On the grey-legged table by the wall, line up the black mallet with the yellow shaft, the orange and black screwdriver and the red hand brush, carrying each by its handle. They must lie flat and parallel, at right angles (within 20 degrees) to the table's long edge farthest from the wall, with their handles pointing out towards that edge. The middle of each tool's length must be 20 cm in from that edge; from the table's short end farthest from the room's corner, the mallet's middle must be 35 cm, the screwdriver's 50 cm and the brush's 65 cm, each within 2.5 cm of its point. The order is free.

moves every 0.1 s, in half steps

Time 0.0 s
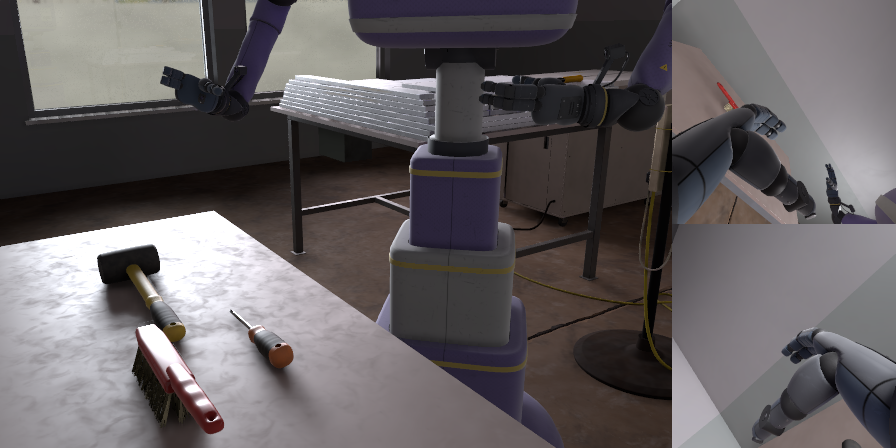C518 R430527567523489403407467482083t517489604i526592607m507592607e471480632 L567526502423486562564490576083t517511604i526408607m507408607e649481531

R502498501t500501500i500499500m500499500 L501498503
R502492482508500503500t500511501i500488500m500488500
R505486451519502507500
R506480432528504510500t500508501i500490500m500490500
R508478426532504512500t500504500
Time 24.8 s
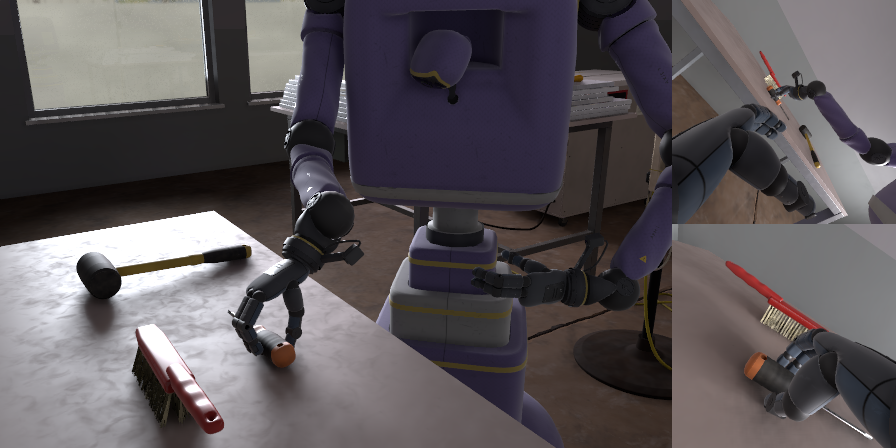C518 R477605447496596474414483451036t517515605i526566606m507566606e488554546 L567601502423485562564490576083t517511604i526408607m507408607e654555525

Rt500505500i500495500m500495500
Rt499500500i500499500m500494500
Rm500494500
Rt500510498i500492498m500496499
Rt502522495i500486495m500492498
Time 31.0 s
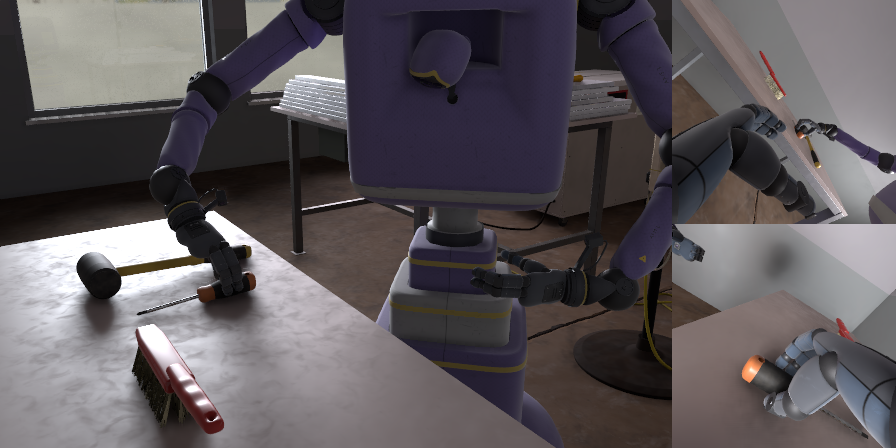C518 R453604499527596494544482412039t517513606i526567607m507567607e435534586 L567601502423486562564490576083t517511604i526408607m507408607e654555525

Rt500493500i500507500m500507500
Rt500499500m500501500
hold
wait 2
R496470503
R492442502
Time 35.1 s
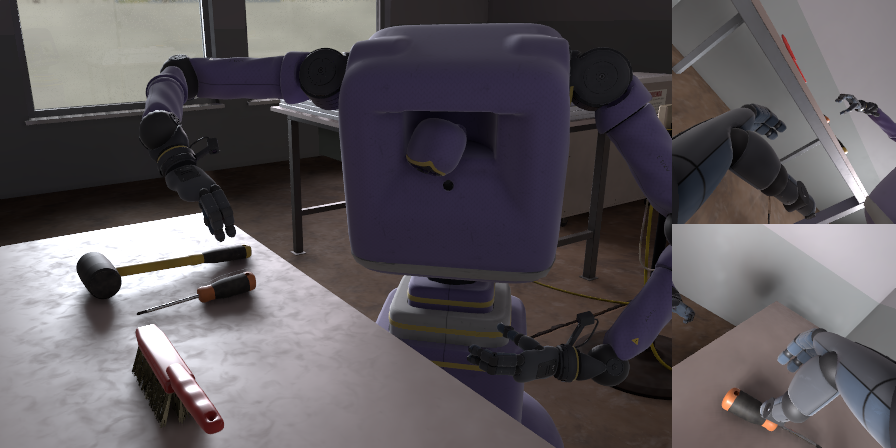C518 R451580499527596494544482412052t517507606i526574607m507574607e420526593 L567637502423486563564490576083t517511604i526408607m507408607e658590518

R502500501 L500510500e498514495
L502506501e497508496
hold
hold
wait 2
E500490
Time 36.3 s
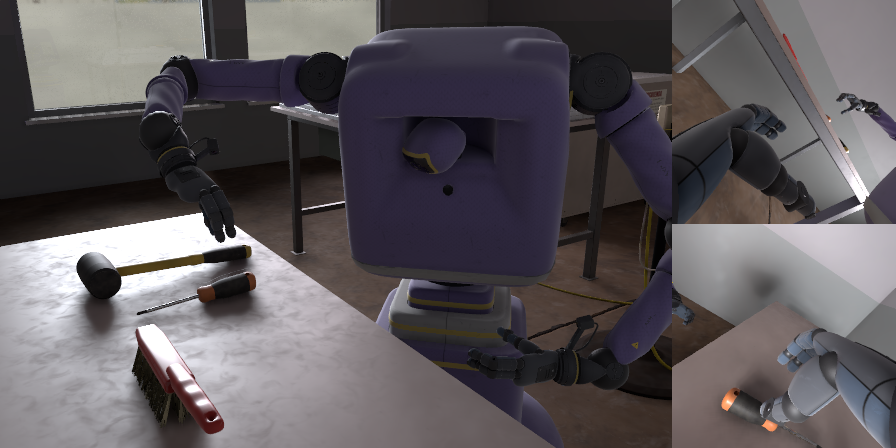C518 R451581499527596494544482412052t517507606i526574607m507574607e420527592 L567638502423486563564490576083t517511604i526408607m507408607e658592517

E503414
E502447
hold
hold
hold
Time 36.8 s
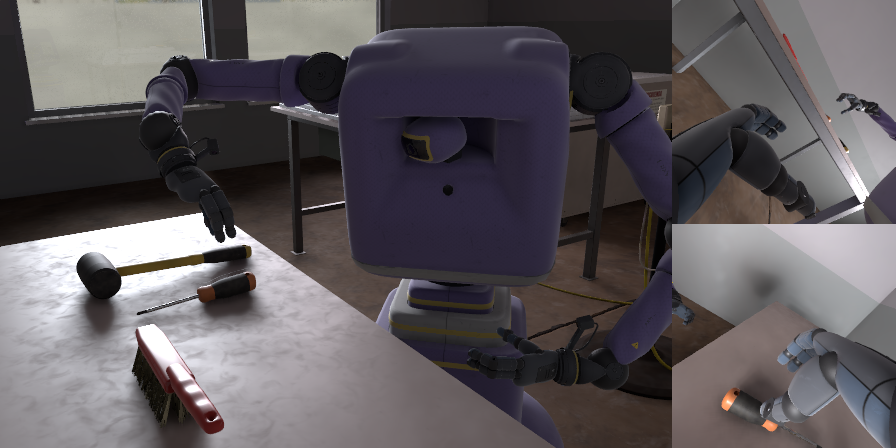C518 R451581499527596494544482412052t517507606i526574607m507574607e420527592 L567638502423486563564490576083t517511604i526408607m507408607e658592517

hold
hold
hold
R502494469500508500500t500496500i500504500m500504500
R504490435503518499500
R504490419504528498500
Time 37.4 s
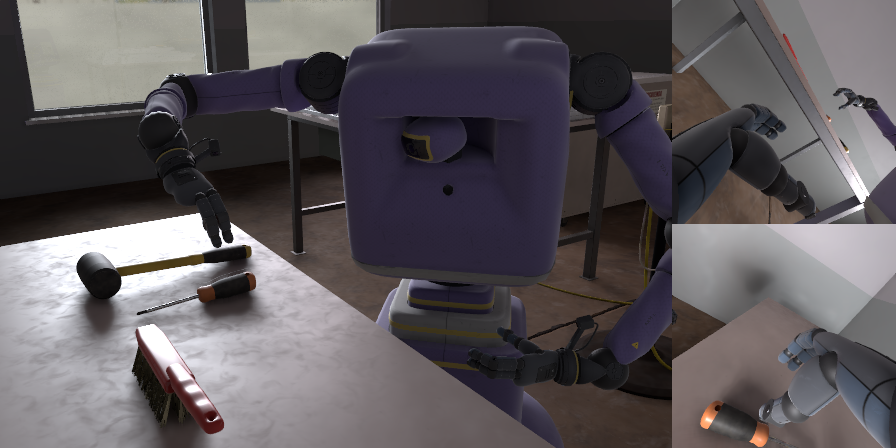C518 R451580490527596493536483408058t517504606i526577607m507577607e419535588 L567638502423486562564490576083t517511604i526408607m507408607e658592517

R503488416505534496500
R505488421505536496500
R504490426505538496500
R503490432505536496500
R504490435503536495500
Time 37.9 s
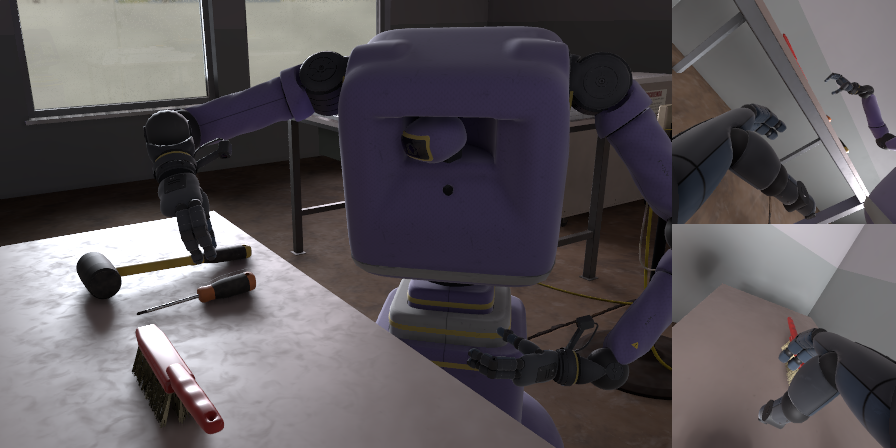C518 R452578468528595488503487401059t517503606i526578607m507578607e422551570 L567638502423486562564490576083t517511604i526408607m507408607e658592517

R504492438503536495500
R503492439503536495500
R504492442503536495500
R504492442501536494500
R504492442501536494500
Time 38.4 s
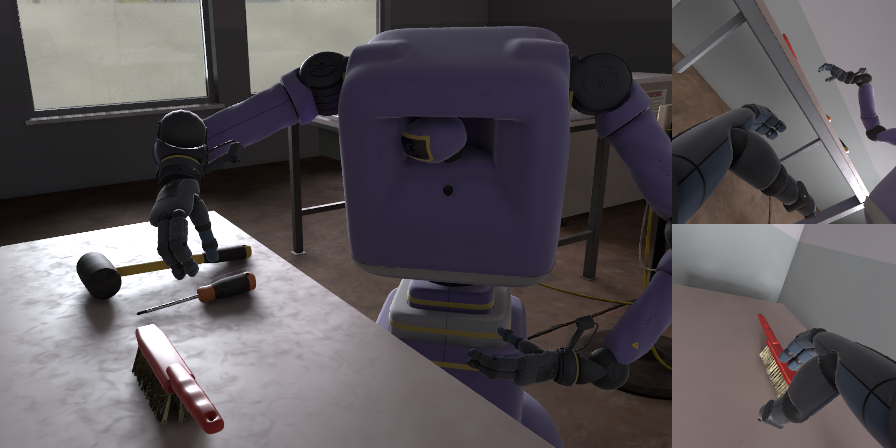C518 R453576451528594481469491405059t517503606i526578607m507578607e427558554 L567638502423486562564490576083t517511604i526408607m507408607e658592517

R504492442501534494500
R505490440501534494500
R503490439501536494500
R504492438501536494500
R504492438500534493500
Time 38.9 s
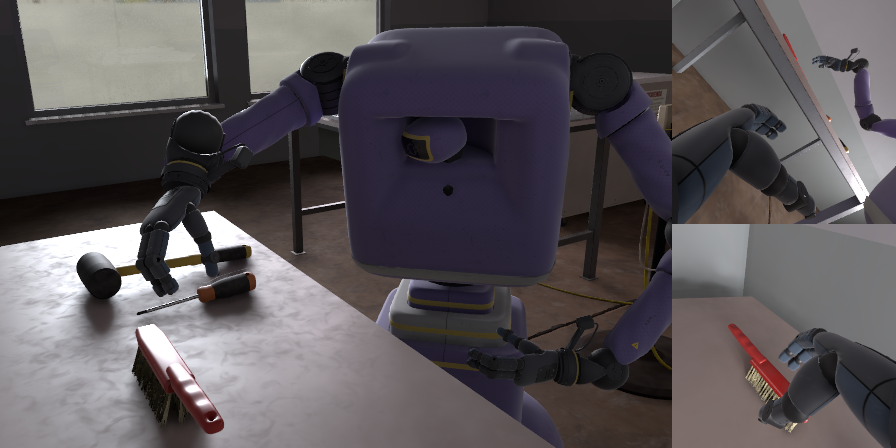C518 R454574433527593474439495421059t517503606i526578607m507578607e437559536 L567638502423486563564490576083t517511604i526408607m507408607e658592517

R505492433499534495500
R505492429499536495500
R509496422499536495500
R508504419499534495500
R511520430499526495500
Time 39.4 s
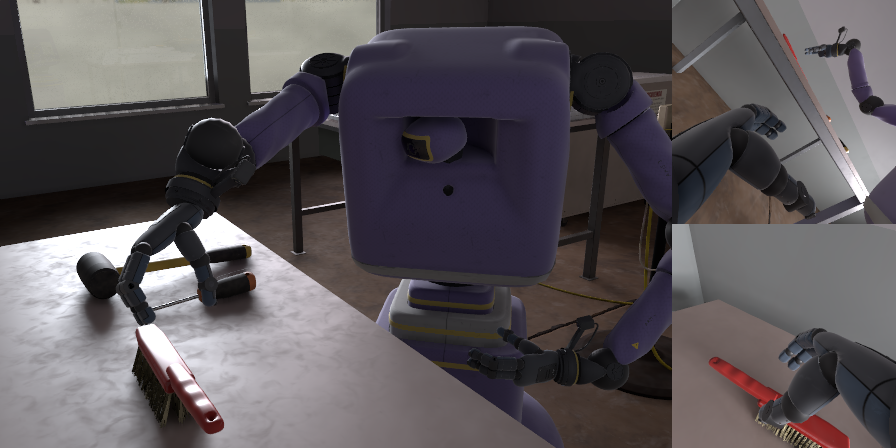C518 R455574412522591465417499444059t517503606i526578607m507578607e454555516 L567638502423485562564490576083t517511604i526408607m507408607e658592517

R513532450498518496500
R509524473498510499500
hold
hold
hold
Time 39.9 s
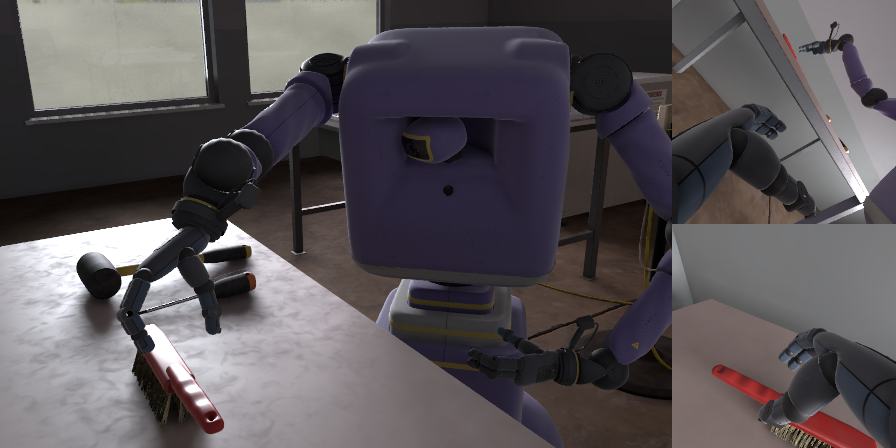C518 R456579406521591463414499450059t517503606i526578607m507578607e463552510 L567638502423485562564490576083t517511604i526408607m507408607e658592517

L499498502
hold
hold
R497496505
hold
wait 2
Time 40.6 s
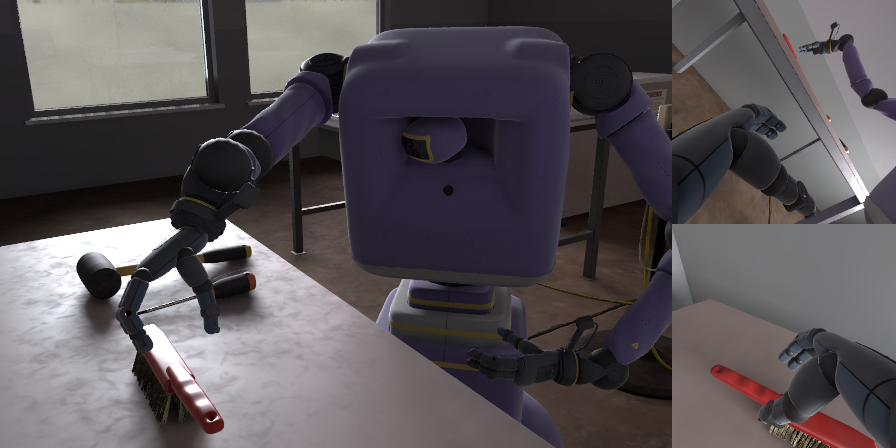C518 R456579406521591463414499450059t517503606i526578607m507578607e462552510 L567638502423485563564490576083t517511604i526408607m507408607e658592517

R508520495t500510500i500489500m500489500
R513542487
R516552481501502498500t500510500i500489500m500489500
R513548482t500508499
R512538488t500502500i500496500m500496500
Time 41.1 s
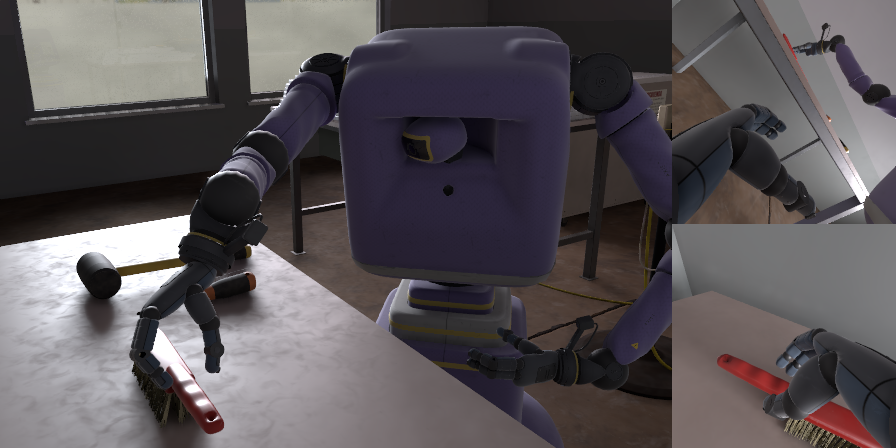C518 R459589402521591463413500450037t517513606i526566607m507566607e470552507 L567638502423485563564490576083t517511604i526408607m507408607e658592517

R509528493t500503500
R505514499t500501500i500497499m500498499
Rt500509499i500493498m500496499
Rt500502500i500500499m500500499
Ri500501500m500501500
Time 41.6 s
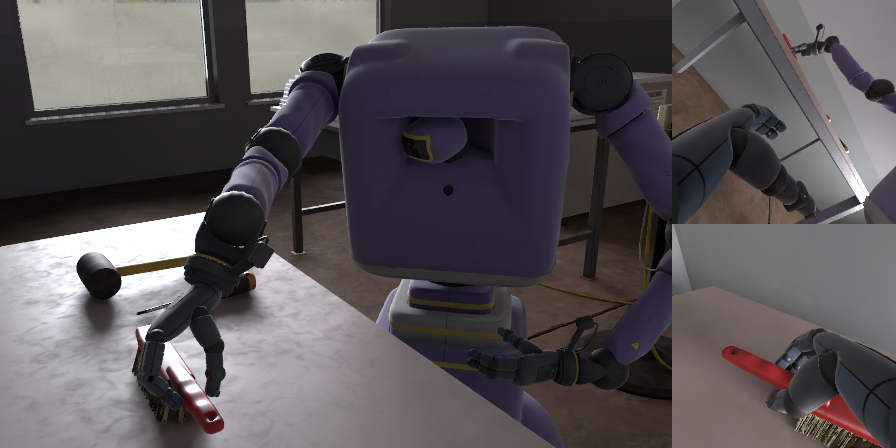C518 R460593400521591463413500450026t517520605i526561606m507561606e475551505 L567638502423485563564490576083t517511604i526408607m507408607e658592517

hold
Rt500498500
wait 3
Rt500506500i500496500m500496500
hold
Ri500496500m500496500
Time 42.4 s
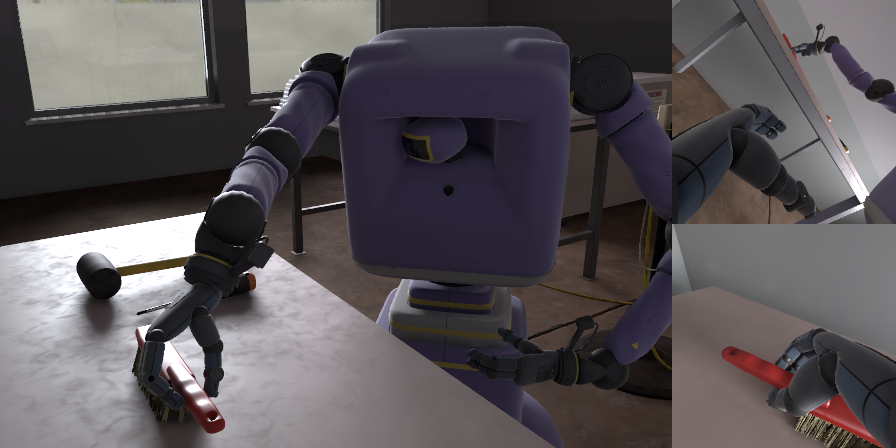C518 R460593400521591463413500450023t517521606i526560606m507560606e475551505 L567638502423485562564490576083t517511604i526408607m507408607e658592517

Rt500505500i500496500m500496500
Ri500496500m500496500
Rt500499500i500496500m500501500
Rt500505499i500497499m500499500
Rt501517495i500490496m500495498
Rt503527490i500483493m500491497
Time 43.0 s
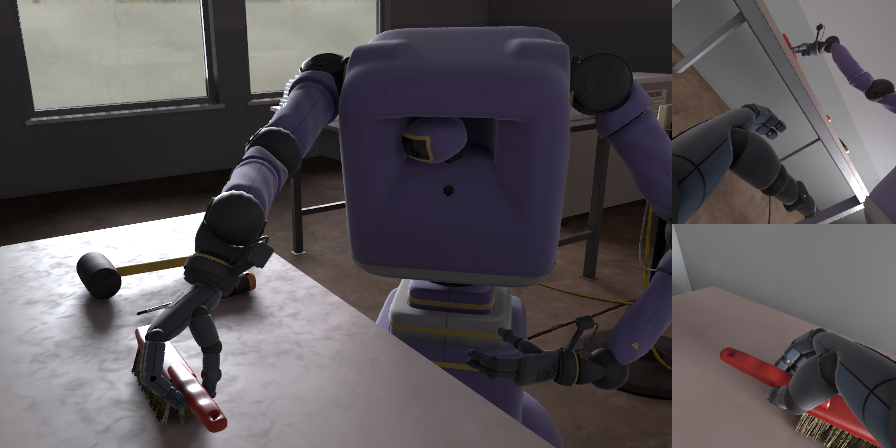C518 R460593400521591463413500450018t517524606i526558606m507558606e475551505 L567638502423485562564490576083t517511604i526408607m507408607e658592517

Rt503528488i500481491m500490496
Ri500480491m500489496
hold
hold
R495472513
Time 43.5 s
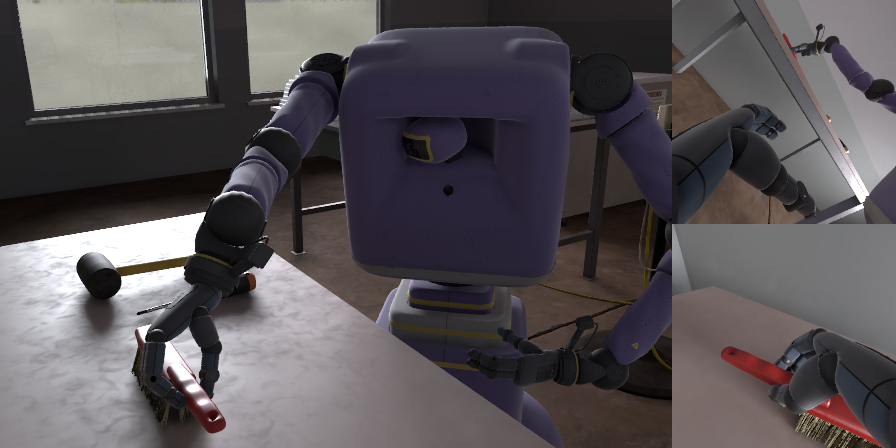C518 R460593400521591463413500450016t517526605i526557606m507557606e475551505 L567638502423485563564490576083t517511604i526408607m507408607e658592517

R490448522
R482428534e439504524
R477418542e435498527
R469414552e438494531
R470418554e448490529
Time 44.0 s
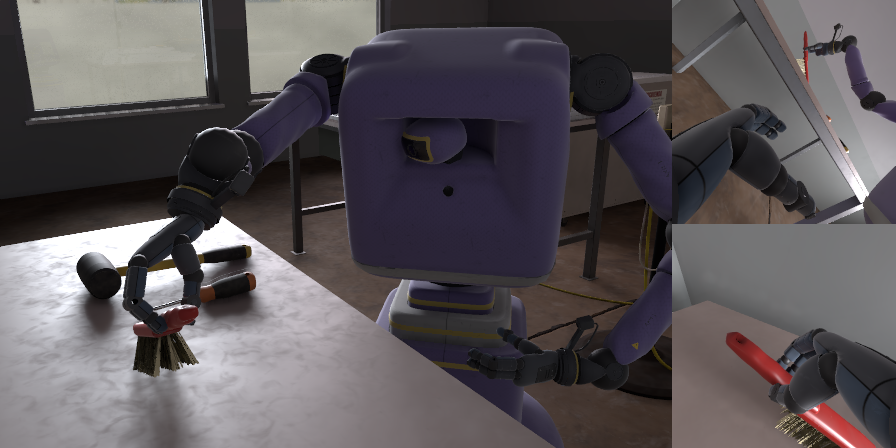C518 R454574411521590463413500450016t517526605i526557606m507557606e458553513 L567638502423486562564490576083t517511604i526408607m507408607e658592517

R479422539e468482516
R491430520e487474499
R498456508e499480495
Re503490495
R502494501
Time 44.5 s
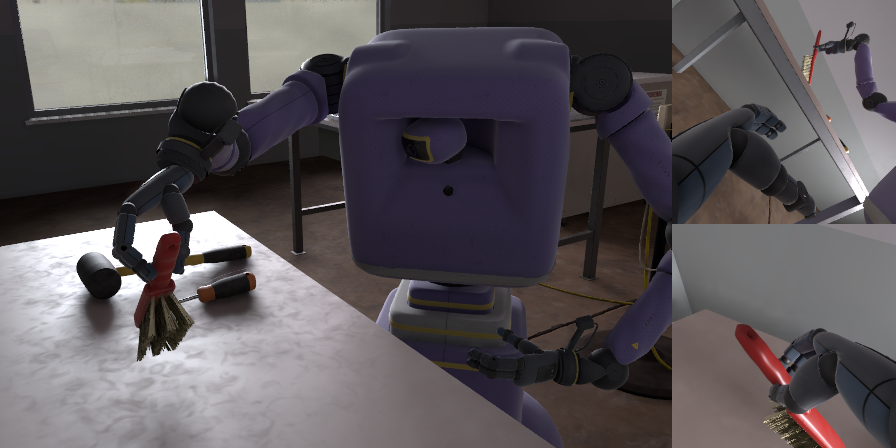C518 R452563415522590463413501450016t517526605i526557606m507557606e453549515 L567638502423485563564490576083t517511604i526408607m507408607e658592517

hold
R501492505499498502500
R502482520500492500500
R501472533500482500500
R499476541500474500500
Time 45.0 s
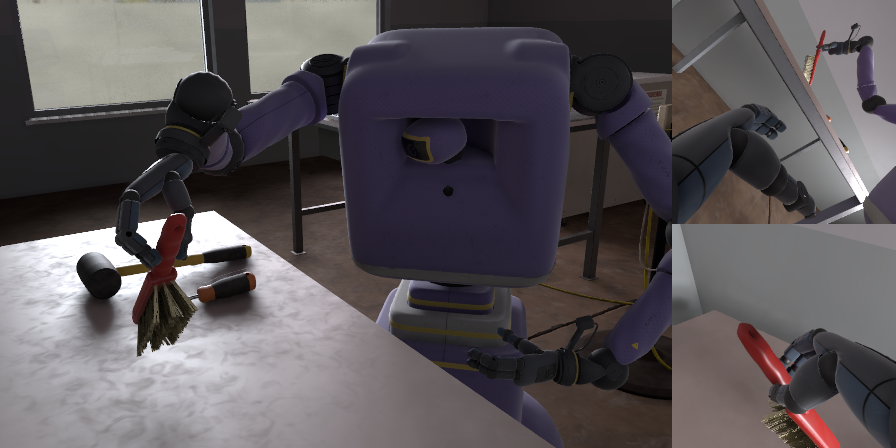C518 R452559419525590465418500442016t517526605i526557606m507557606e450550518 L567638502423485563564490576083t517511604i526408607m507408607e658592517

R500486544502466501500
R502492540502462501500
R502494536500462500500
R501494533500462500500
R501494533502462501500
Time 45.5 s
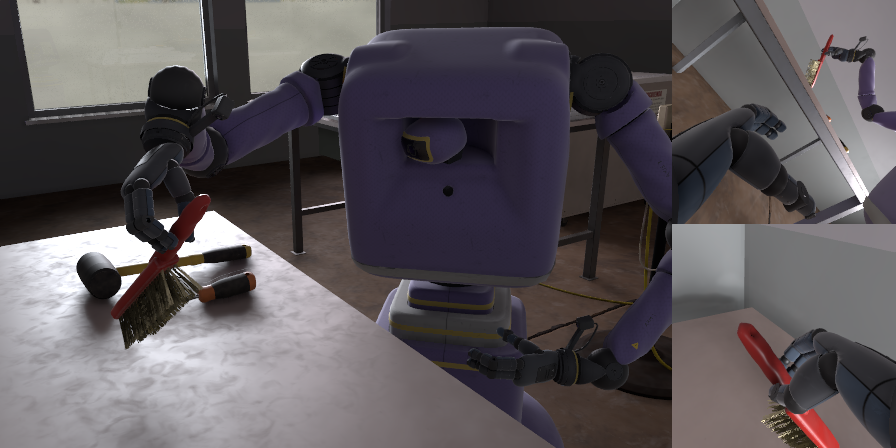C518 R453559429536590476444500417016t517526605i526557606m507557606e441552527 L567638502423486562564490576083t517511604i526408607m507408607e658592517

R502494532500464500500
R502496529500464500500
R502496529502462501500
R502496529501462503500
R502496529499462502500
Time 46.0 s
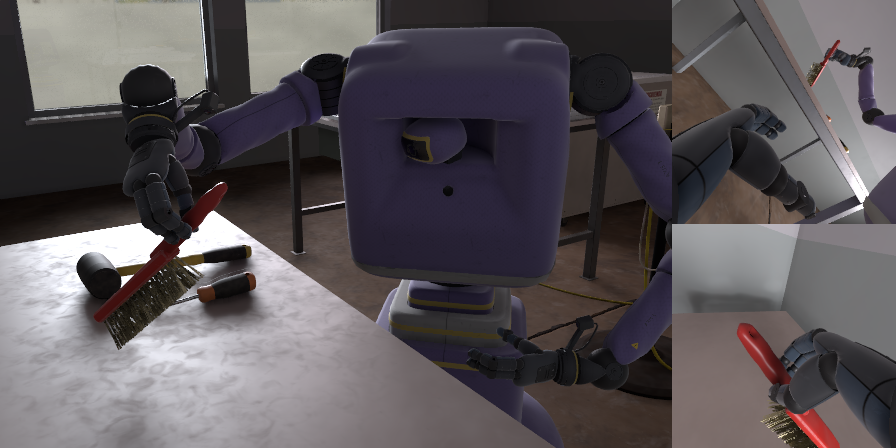C518 R453559437541591490476500403016t517526605i526557606m507557606e437553532 L567638502423486563564490576083t517511604i526408607m507408607e658592517

R502496532500462500500e493492508
R502496532500462500500
R503494530499462502500
R503496530501464503500
R505496531502464501500
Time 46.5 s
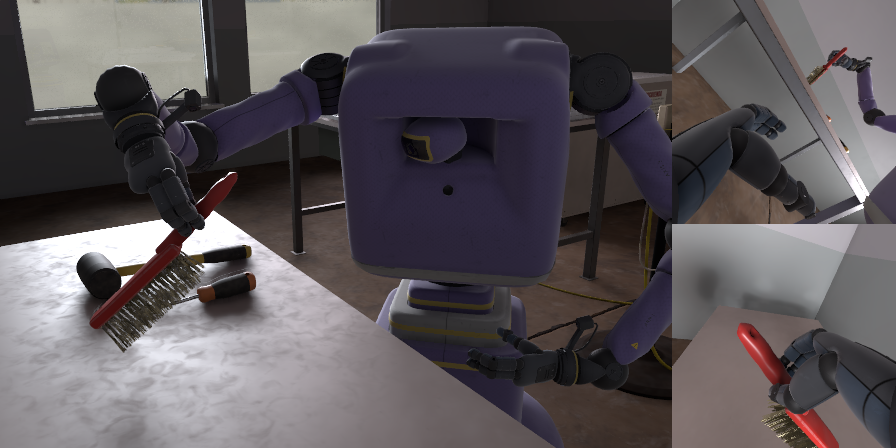C518 R454559445542590505511500401016t517526605i526557606m507557606e436552533 L567638502423486563564490576083t517511604i526408607m507408607e658592517

R503498534500462500500
R505500535499462502500
R504504537499462502500
R504510540499464502500
R504526533500472500500
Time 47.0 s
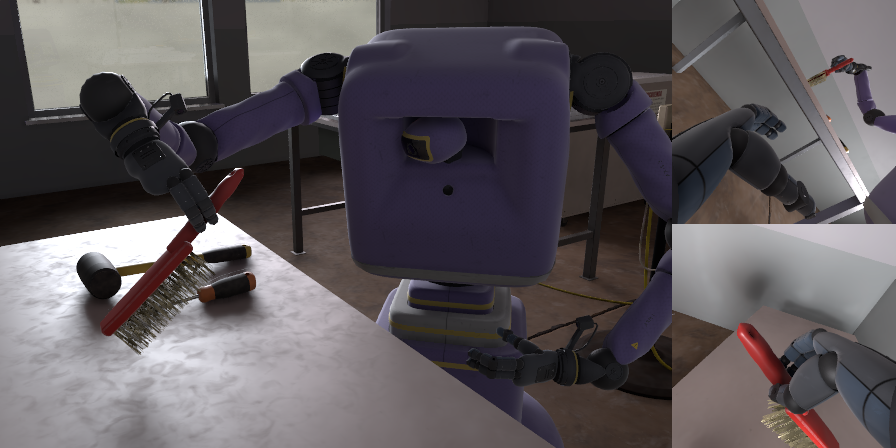C518 R454561455538591519544500410016t517526605i526557606m507557606e435552534 L567638502423486563564490576083t517511604i526408607m507408607e658592517

R508538526500482500500
R524544526499490502500
R541544529
R552554531
R553568532
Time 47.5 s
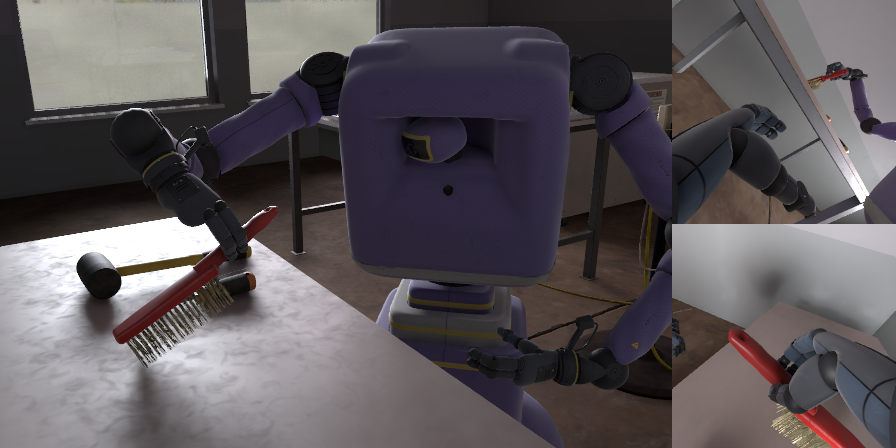C518 R464576463536591521550500414016t517526605i526557606m507557606e435561541 L567638502423486563564490576083t517511604i526408607m507408607e658592517

R547576530
R541574524e504536533
R529560517
R518544513
R509522508
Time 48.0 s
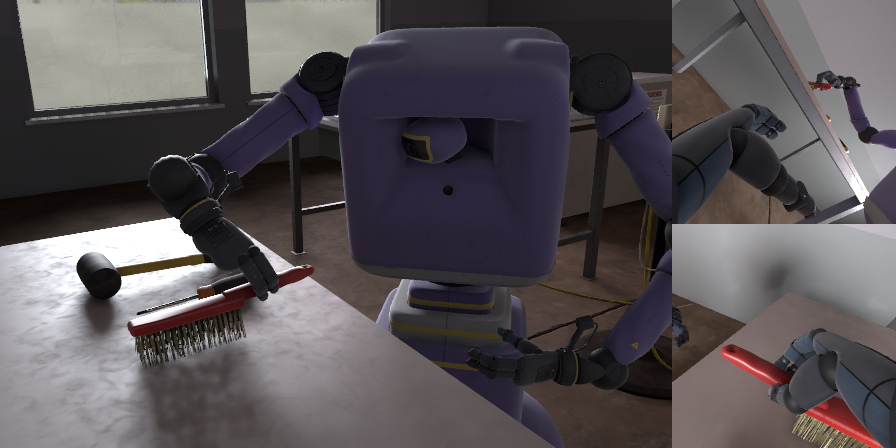C518 R472593467536591521550500413016t517526605i526557606m507557606e436570549 L567638502423486563564490576083t517511604i526408607m507408607e658592517

R505504503501500498500m500488496
hold
hold
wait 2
R502496501
R503496499
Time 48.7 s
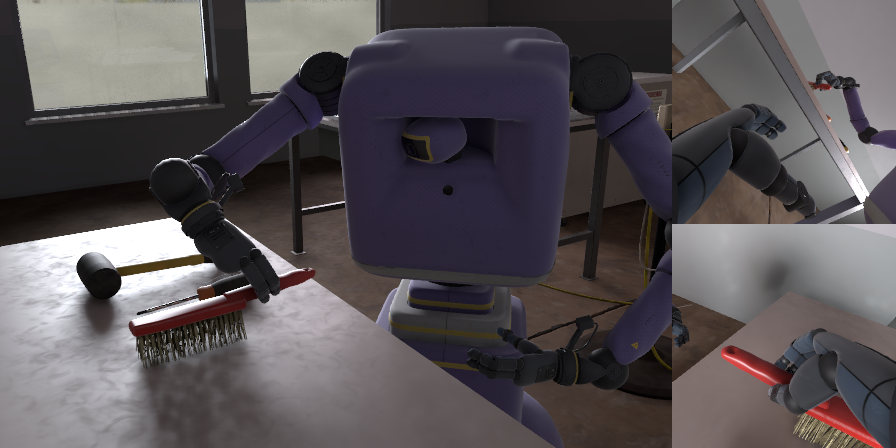C518 R472593467537591521550500413016t517526605i526557606m507557606e436570549 L567638502423486563564490576083t517511604i526408607m507408607e658592517

hold
R502498501
hold
hold
Rt501514496i500490496m500494498
Rt499500500i500501500m500501500
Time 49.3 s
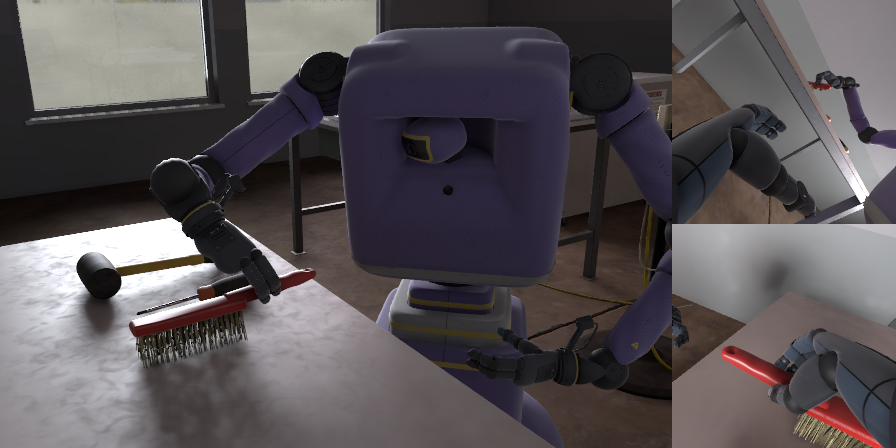C518 R473593467537591521550500413017t517525605i526557606m507557606e436570549 L567638502423486563564490576083t517511604i526408607m507408607e658592517

Rt500498500i500502500m500502500
Rt500496500i500504500m500504500
Rt500489500i500510500m500510500
Rt500486500i500513500m500511500
Rt500490500i500508500m500508500
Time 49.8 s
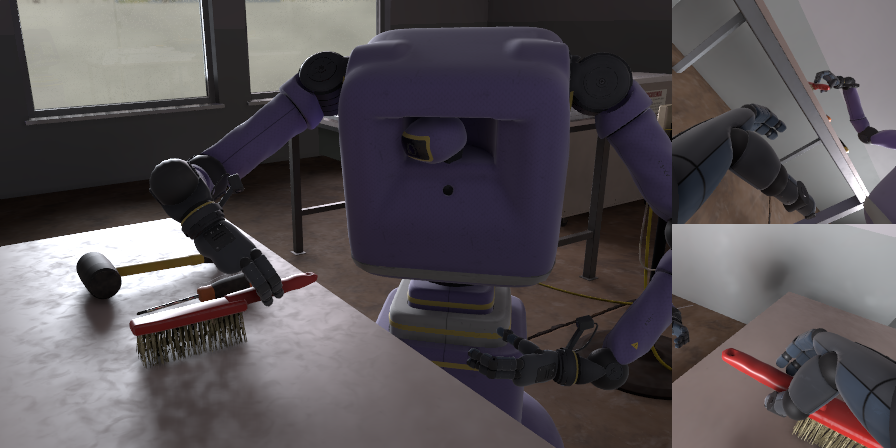C518 R473593467537590521550500413040t516513606i526568607m507568607e436570549 L567638502423486563564490576083t517511604i526408607m507408607e658592517

Ri500503500m500503500
Rt500499500
hold
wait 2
R498468499
R496438500
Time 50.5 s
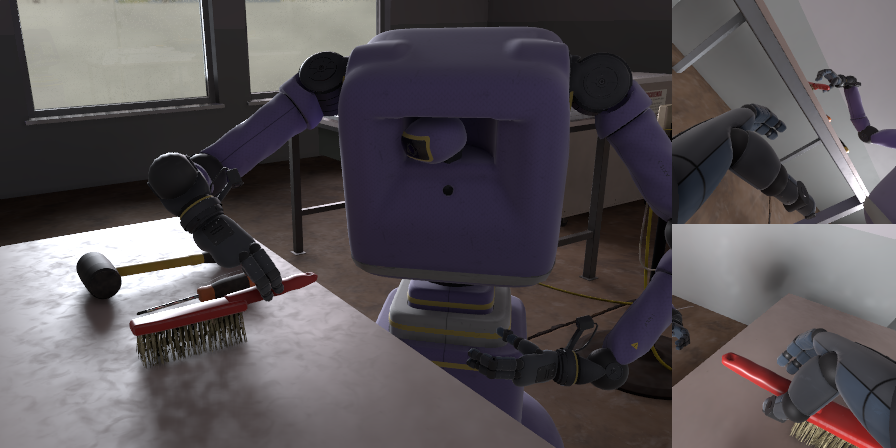C518 R472589467537590521550500413044t516511606i526570606m507570606e436570548 L567638502423486563564490576083t517511604i526408607m507408607e658592517

R495418509
R497412524
R502412536
R505420543
R509434540
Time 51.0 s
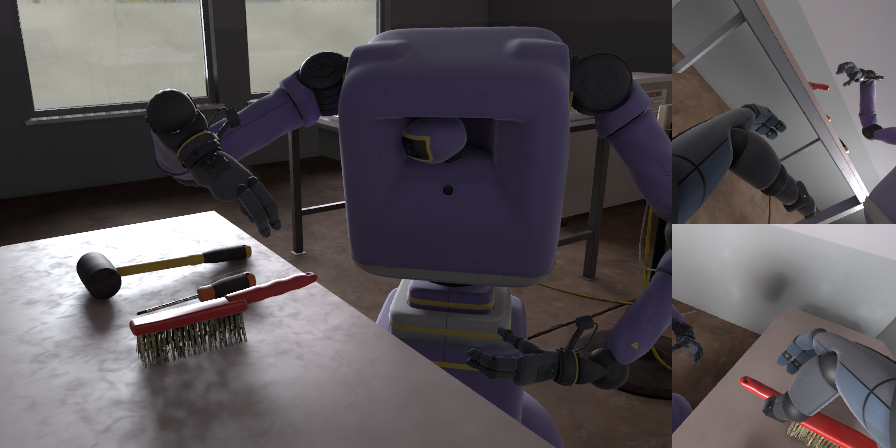C518 R472567475537591521550500413044t516511606i526570606m507570606e431562549 L567638502423486563564490576083t517511604i526408607m507408607e658592517

R508450533
R505472519
R502488508
hold
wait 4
R500500500
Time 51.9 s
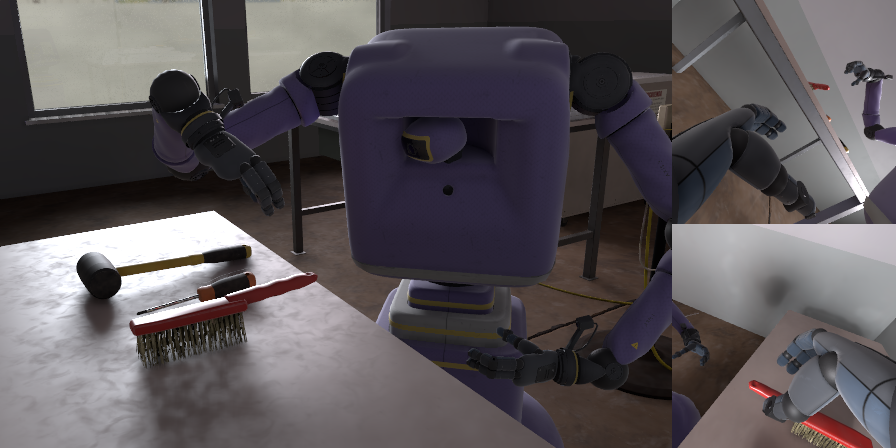C518 R473562478537590521550500413044t516511606i526570606m507570606e429559551 L567638502423486563564490576083t517511604i526408607m507408607e658592517

hold
hold
hold
hold
hold
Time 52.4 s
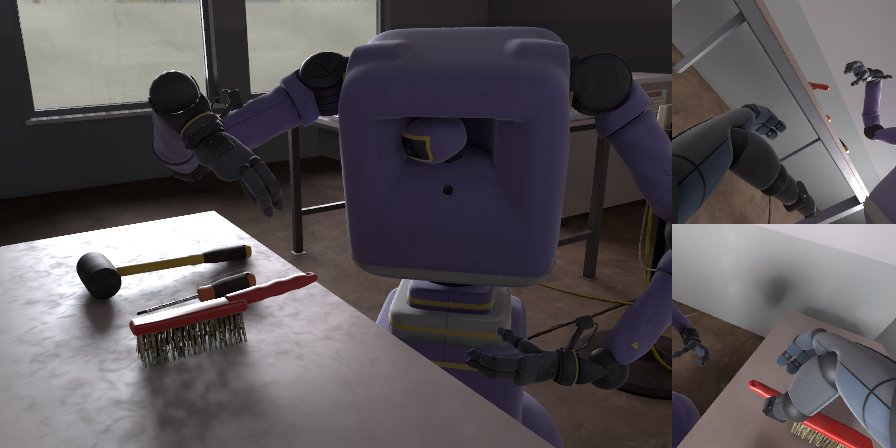C518 R473562478537590521550500413044t516511606i526570606m507570606e429560550 L567638502423486563564490576083t517511604i526408607m507408607e658592517

hold
hold
hold
hold
hold
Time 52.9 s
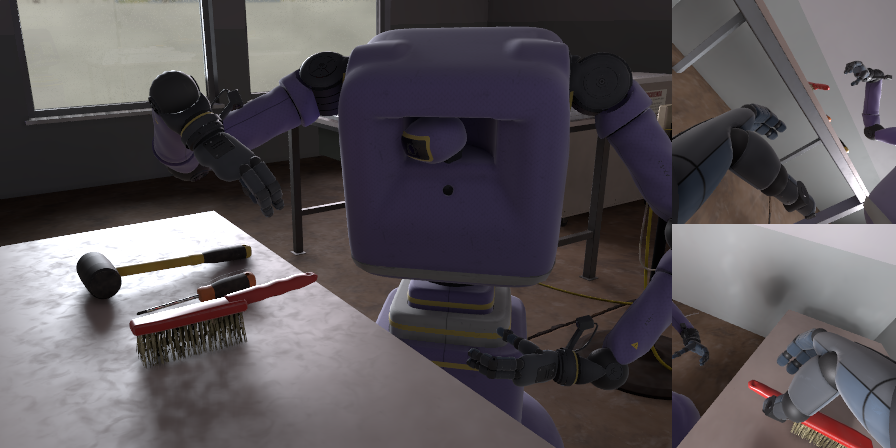C518 R473562478537590521550500413044t516511606i526570606m507570606e429560550 L567638502423486563564490576083t517511604i526408607m507408607e658592517

done
